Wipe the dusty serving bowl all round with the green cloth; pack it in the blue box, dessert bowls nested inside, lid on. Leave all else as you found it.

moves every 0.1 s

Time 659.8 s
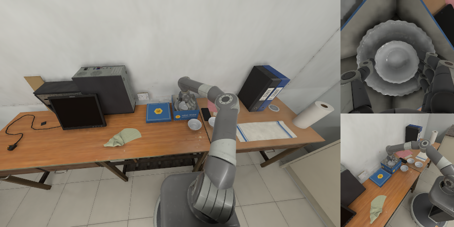C548 R533693443513598514576500435111t500430676i530559678m500564678r470556678e568603347 E495548

hold
hold
R500501499t500507501m500493500
R500502500t500502500i500499500m500498500r500499500
R500500500t500499500i500501500m500501500r500501500
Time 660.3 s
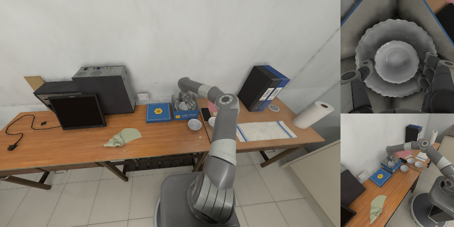C548 R533694443513598515576500435112t500429676i530559678m500564678r470556678e569603347 E495548

R500495500t500498500i500502500m500502500r500502500
R500484500t500497500i500504500m500503500r500504500
R500473499t500496500i500505500m500504500r500505500
R500461499t500491500i500513500m500512500r500517500
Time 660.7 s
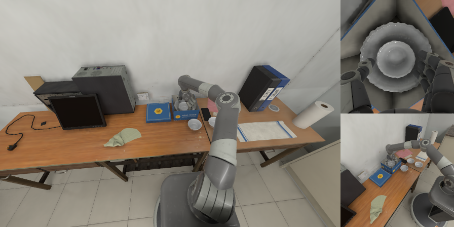C548 R533688442513598515576500435118t500426676i530563678m500567678r470559678e568600346 E495548

R502455496t500485500i500520500m500519500r500522500e502478492
R506462482500500500500t500493501m500513500r500517500e515475484
R512476467t500495500r500511500
R517487457500500500500
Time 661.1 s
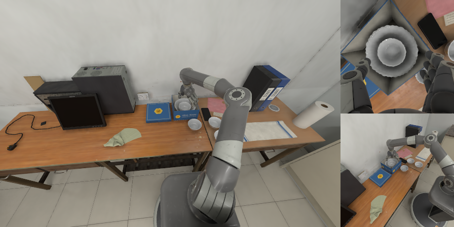C548 R536672435513598515576500435145t500416676i530582678m500584678r470581679e575588339 E495548

R517496453500500499500r500503499
R517501452500500499500i500501500e530478467
R517501451e529481466
R518501451500500500500e526481464
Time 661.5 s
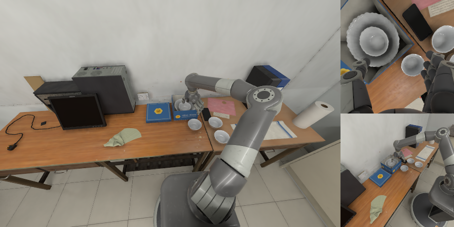C548 R544671414514598517576501435146t500414676i530583678m500584678r470583678e588577324 E495548

R518503452e522482464
R515512457e518489471
R512523465499500500500e515498481
R507535480e511510497
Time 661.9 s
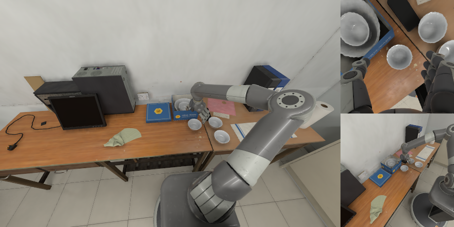C548 R550676395514597518576501436146t500414676i530583678m500584678r470583678e597571311 E495548

R502540493e507519510
R500534500e503519513
R500524500e501513509
R500511499e501507505
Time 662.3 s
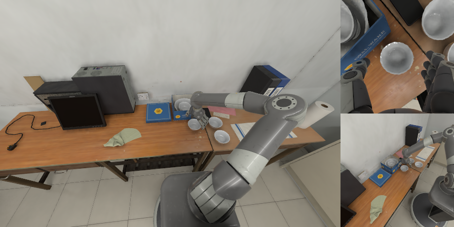C548 R551690393514598517576500435146t500414676i530583678m500584678r470583678e599578315 E495548

R500503500
R500500500
hold
R500502500t500505500i500496500m500496500r500495501
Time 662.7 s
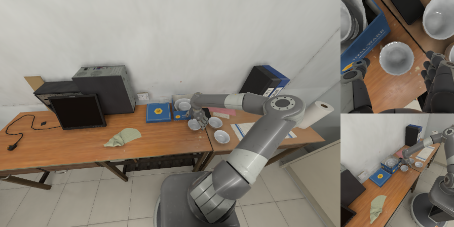C548 R551691393514598517576500435146t500414676i530583678m500584678r470583678e599579315 E495548

R501513500t500513500i500489500m500488500r500487500
R501524500i500489500m500488500r500487500
R500525500t500509500i500489500m500489500r500488500e502516509
R499520500t500505500i500489500m500488500r500488500e502514507
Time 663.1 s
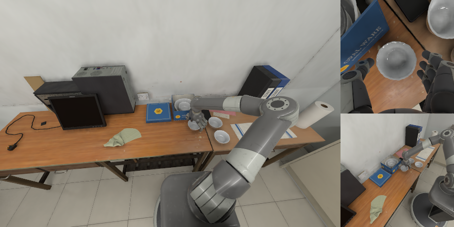C548 R551700393514598517576500435121t500426676i530571678m500571678r470570678e600584318 E495548

R500511499t500504500i500489500m500489500r500495500e500507504
R500503500t500506500i500496500m500495500r500495500e500502501
Rt500495500i500496500m500501500r500497500
Rt500502501i500499500m500497501
Rt500508501i500496500m500493500r500495500
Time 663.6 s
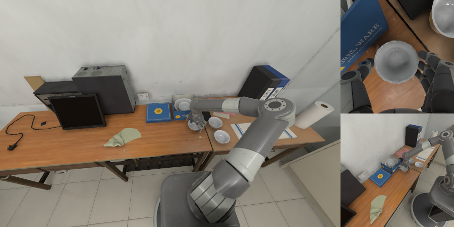C548 R551702393514598517576500435116t500426676i530562678m500565678r470561678e600586319 E495548

Rt500515501i500495500m500491500r500494500
hold
Rt500516500i500491500m500485500r500492500
Ri500490500m500483500r500493500
R500497500
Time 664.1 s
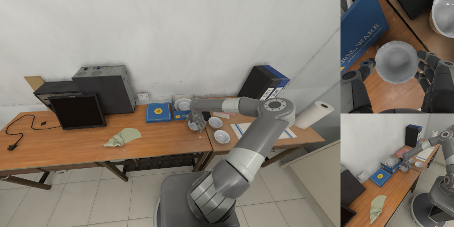C548 R551702393514598517576500435110t500431676i530560678m500564678r470555678e600586319 E495548

R500486500
R500473499t500514501i500493500m500488501r500497500e498484491
R500460499t500512501i500495500m500489501r500498500e497478486
R500452500t500510501i500496500m500490501r500499500e495473484
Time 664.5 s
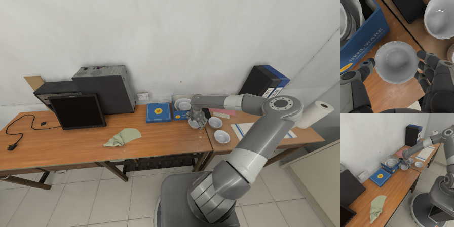C548 R551692393514597517576501435110t500430676i530559678m500564678r470554678e599579315 E495548

R500448500t500508501i500497500m500491500r500501500e493472483
R499449502t500507501e493475484
R496454512t500506500i500497500m500492500e489483495
R491462524e485491508
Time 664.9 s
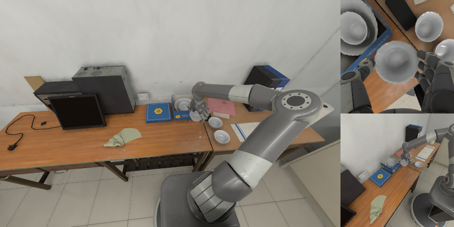C548 R550670396514597518576501435111t500429676i530559678m500564678r470555678e596569309 E495548

R486477537i500498500e481503524
R484492545t500506501e479513535
R482499548e477519539
R482500549e475521537
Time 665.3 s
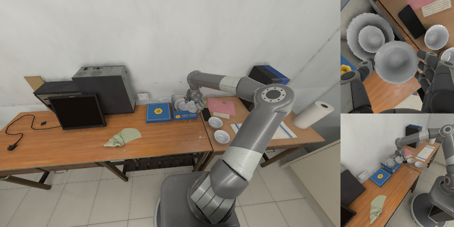C548 R544664414514598516576500435111t500429675i530559678m500563678r470555678e587573322 E495548

R482500548t500507501m500492501r500499500e472522536
R483500548t500508501m500491501e470522534
R484502545e469523531
R485504540i500497500e470523527
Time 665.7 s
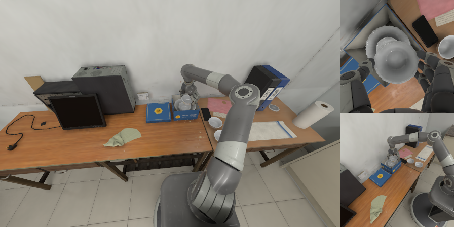C548 R536664435514598516576500435111t500429676i530559678m500563678r470555678e573584338 E495548

R491510526t500509501e481519518
R496514513502500499500r500499500
R501510504m500491500
hold
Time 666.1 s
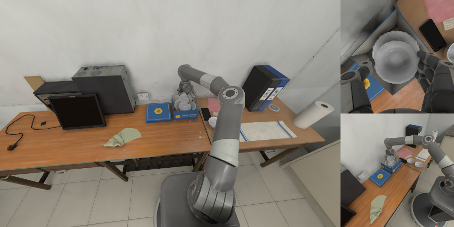C548 R533669442515598517576500436111t500429676i530559678m500563678r470555678e567590343 E495548

hold
hold
R499509500
R499520500
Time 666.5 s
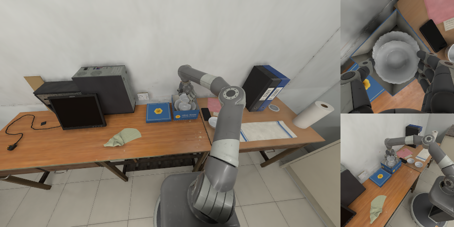C548 R533670443515597517576500435111t500429676i530559678m500563678r470555678e568590343 E495548

R500530500t500508501i500498500m500492500
R500535500
R500532500
R500527499t500507501
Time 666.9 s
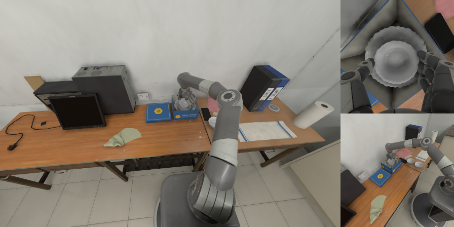C548 R533684442515597517576500435111t500429676i530559678m500563678r470555678e568596345 E495548

R500520499e503512503
R500514499
R500506500
hold
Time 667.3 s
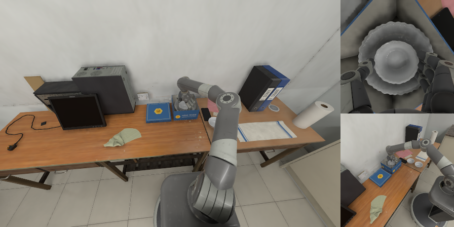C548 R533691442515597517576500435111t500429676i530559678m500563678r470555678e569600346 E495548

R500499500
hold
R500500500t500505501i500499500m500494500
R500501500t500502500m500498500r500499500
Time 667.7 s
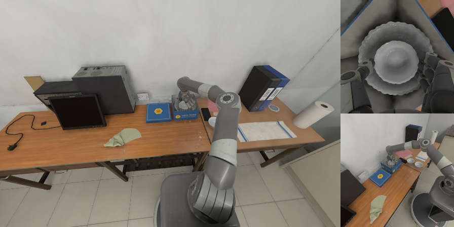C548 R533691442515597517576500435111t500429676i530559678m500563678r470555678e569600346 E495548

R500502500t500499500i500501500m500501500r500501500
R500500500t500498500i500502500m500502500r500503500
R500496500t500497500i500504500m500503500r500504500
R500484500t500496500i500505500m500504500r500505500
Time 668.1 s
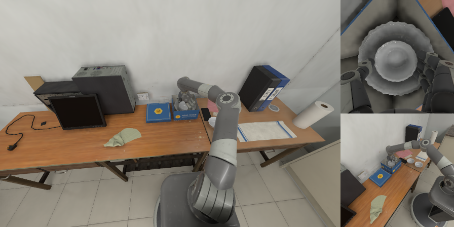C548 R533691443515597517576500435116t500426675i530561678m500565678r470558678e569600346 E495548

R501472499t500492500i500514500m500511500r500518500
R502460497t500488500i500520500m500517500r500522500
R505455493i500517500m500513500r500516500
R517467480t500493500m500508500r500511499e520476481
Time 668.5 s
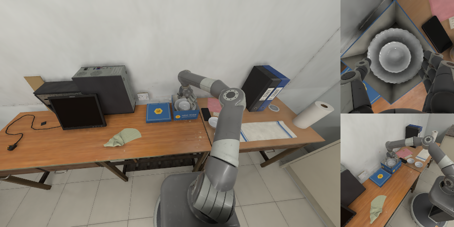C548 R534675441515597518576500436142t500416675i530580679m500581678r470578678e570591343 E495548

R528484467e534479473
R534494461t500499500i500501500r500504500e538480468
R535498459t500501500e536481466
R534501459e534483465
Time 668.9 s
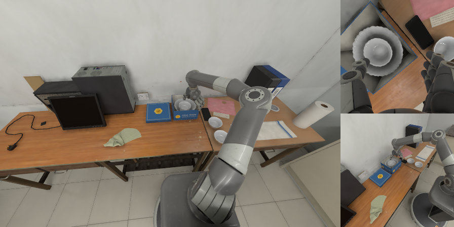C548 R546670427515597518576500436147t500413675i530583678m500584678r470584678e585581329 E495548

R535501459e531486464
R534501459e529487462
R534501459e526488461
R534500459e524489460
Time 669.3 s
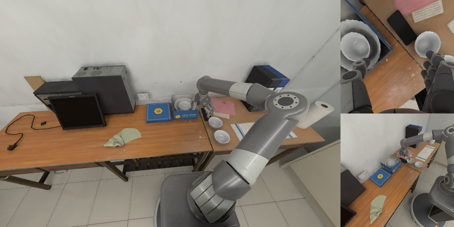C548 R563671407515597518577501436146t500414675i530583678m500584678r470584678e598575312 E495548

R534501459e522491459
R534501460e520492458
R534500460e519494457
R534500460e517495455
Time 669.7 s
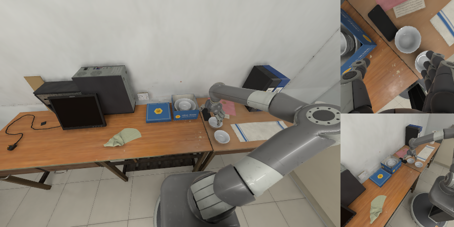C548 R578671389515597518576501436146t500414675i530583678m500584678r470584678e608571292 E495548

R534500460e514497454
R534500460e512499453
R533502460e510501454
R531509462e510505458
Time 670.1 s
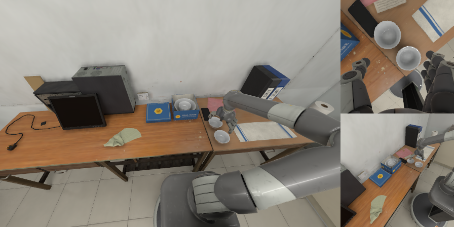C548 R593671371514597518577501436146t500414675i530583678m500584678r470584678e614570271 E495548

R528517467e510510465
R517530480e511516485
R506540493e512520504
R500536499e509518511
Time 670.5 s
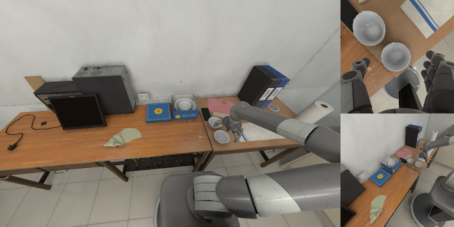C548 R601684361514597518577500436146t500414675i530583678m500584678r470584678e619578263 E495548

R499524500e506513509
R500511499
R500503500
hold
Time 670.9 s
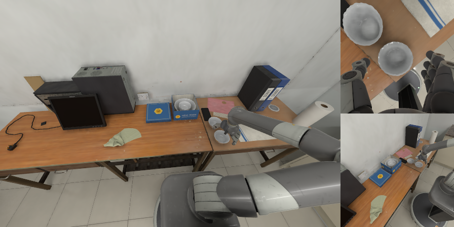C548 R601690361515597517576500436146t500414675i530583678m500584678r470584678e620581265 E495548

hold
R499511501t500509500i500492500m500491500r500492500
R498523502t500513500i500488500m500487500r500488500
R499525501i500489500m500488500r500489500e506516509
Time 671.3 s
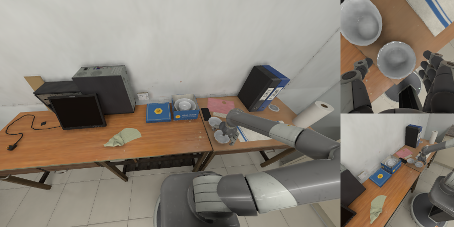C548 R600697361514597517576500436127t500424676i530574678m500573678r470574678e621584267 E495548

R500520500t500507500i500489500m500488500r500489500e506515505
R500511499t500505500i500489500m500488500r500489500
Rt500505500i500490500m500495500r500490500
Rt500502500i500496500r500496500
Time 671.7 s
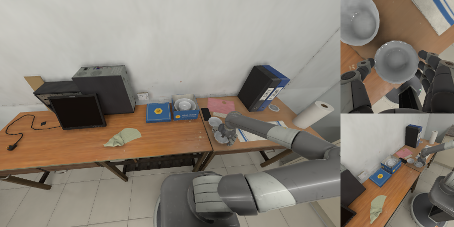C548 R600701361515597517576500436113t500428676i530563678m500564678r470563678e623588268 E495548

Rt500498500i500501500m500499500r500501500
Rt500502501i500499500m500494500r500499500
Rt500509502i500496500m500492501r500496500
Rt500514502i500494500m500491501r500494500
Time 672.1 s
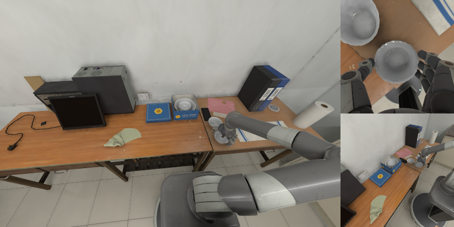C548 R600701361515597517576500435112t500428676i530561678m500564678r470561678e623588268 E495548

Rr500495500
Rt500515500i500491500m500485500r500492500
R500498500t500515500m500484500
R500486500i500490500m500483500
R500472501m500484500e493482493
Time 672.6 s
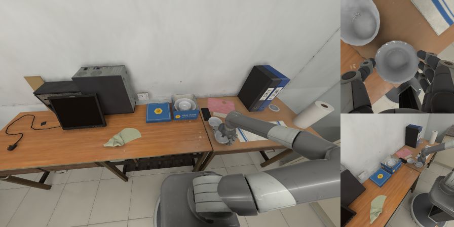C548 R600698361514597517576500435110t500430676i530559678m500564678r470555678e622586267 E495548

R500459500i500492500m500485500r500498500e489476489
R499450500t500513501i500493500m500488500r500499500e486471486
R499446500t500511501i500494500m500489501r500500499e484471486
R497448503t500509501i500495500m500490501r500501500e484474490
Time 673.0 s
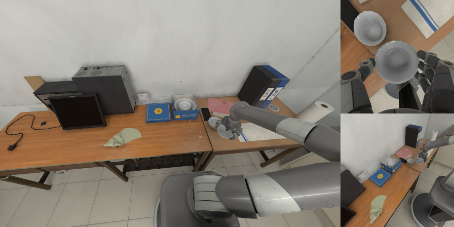C548 R600678361515597518576500435110t500430676i530559678m500563678r470555678e617574261 E495548

R488458515t500508500i500496500m500491500r500501500e486479507
R478470528t500507500i500497500r500501500e487484527
R470484538t500506500e489490541
R467495540e489496547
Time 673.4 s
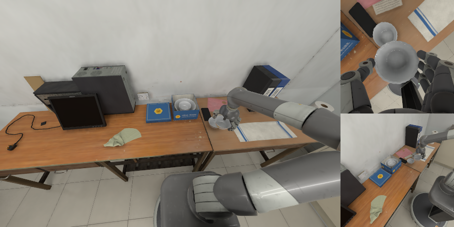C548 R592664372515597517576500435111t500429675i530559678m500563678r470556678e611567271 E495548

R466499540e488500548
R466499541t500507501i500498500e486502547
R465499541m500492500e485504547
R466500541e483506545
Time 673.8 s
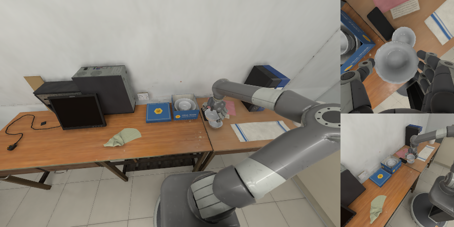C548 R576664390515598517576499435111t500429675i530559678m500563678r470556678e605567293 E495548

R466500541e481507543
R466499540e479509542
R466499540e477510541
R466499540t500506501e475512540
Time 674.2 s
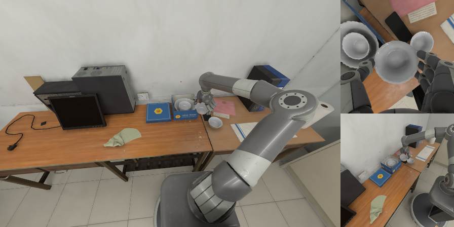C548 R561664409515598516576499435111t500429675i530559678m500563677r470556678e595571313 E495548

R466499541e473514539
R466499541e471515537
R466500540t500507501e469517536
R467500540e466519535
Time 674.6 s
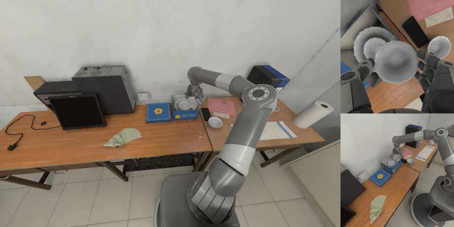C548 R546664427514598516576499435111t500428675i530559678m500563677r470556678e582579330 E495548

R468500539
R471502534
R482509522
R492515511
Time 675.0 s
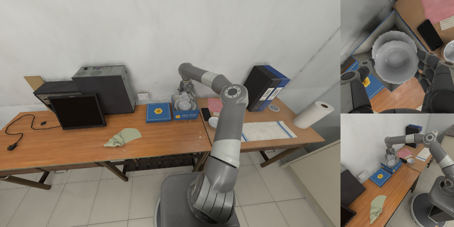C548 R534666441515598516576499435111t500428675i530559678m500563677r470556678e568587342 E495548

R499510504
hold
R501499499
hold
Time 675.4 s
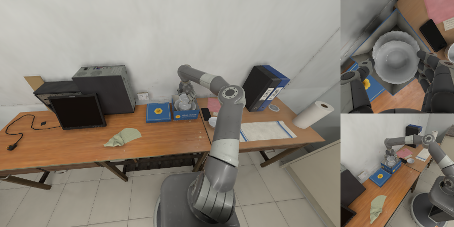C548 R533669442515597517576500435111t500428675i530559678m500563677r470556678e567588343 E495548

hold
hold
R500513500
R500527500
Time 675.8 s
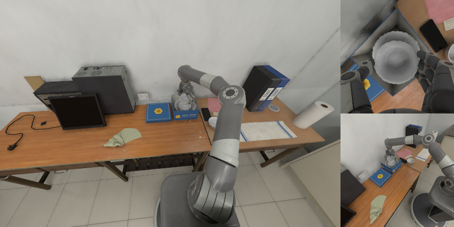C548 R533671443515597517576500435111t500428675i530559678m500563677r470556678e567589343 E495548

R500537500
R500536500e504520506
R500530500
R500520500
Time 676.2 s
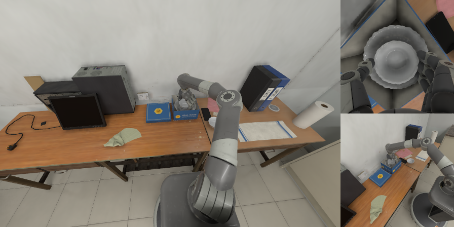C548 R533686442515597517576500435111t500428675i530559678m500563677r470556678e568597345 E495548

R500510499
R500502499
hold
hold
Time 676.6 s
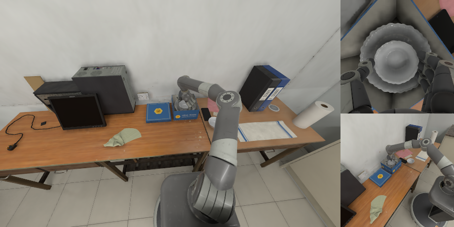C548 R533689442515597517576500436111t500428675i530559678m500563677r470556678e568598346 E495548

R500501500t500505501i500499500m500494501
R500502500t500502500m500498500
R500500500t500499500i500501500m500501500r500501500
R499495500t500498500i500502500m500502500r500502500
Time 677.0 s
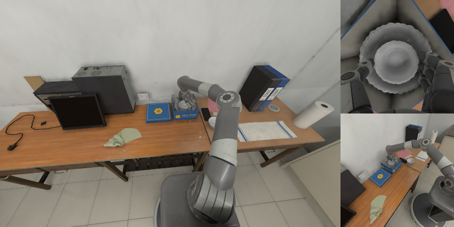C548 R533689442515597517576500435113t500427675i530559678m500564677r470556678e568598346 E495548

R500483500t500497500i500504500m500503500r500504500
R501470499t500496500i500507500m500505500r500508500
R507461495t500490500i500515500m500512500r500518500
R515459489t500488501i500520500m500514501r500519500
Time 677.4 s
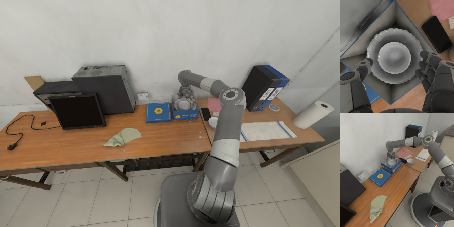C548 R535676441515597518576500436129t500420675i530571679m500573678r470570678e569592343 E495548

R529473480t500490500i500516500m500513500r500515500e526479479
R539490472t500494500m500508500r500510500e536484473
R545499469e538486470
R545500469t500501500e536488468
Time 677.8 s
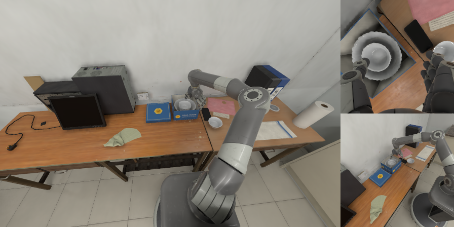C548 R552671429515597518576501436147t500413676i530583678m500583678r470583678e583583332 E495548

R545500469e534489467
R545501469500500500500e532490466
R545500469e529491465
R545500468e527494464
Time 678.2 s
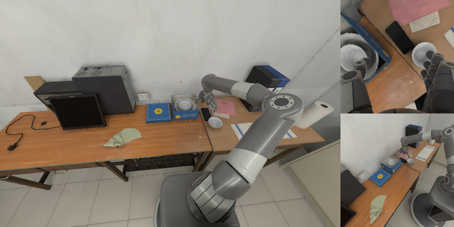C548 R572671415515597519577501436146t500415676i530583678m500584678r470583678e597578316 E495548

R544500468e525495464
R545501469e522496464
R544504470500501499500e521500465
R540511472
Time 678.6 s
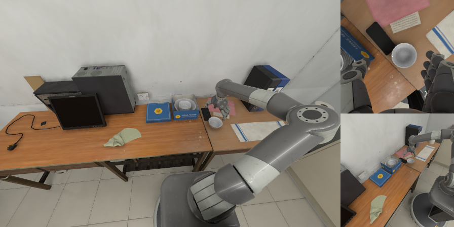C548 R592672401516597519576501435146t500415676i530583678m500584678r470583678e608577299 E495548

R526527482
R511539492
R503538498e508520506
R500526500
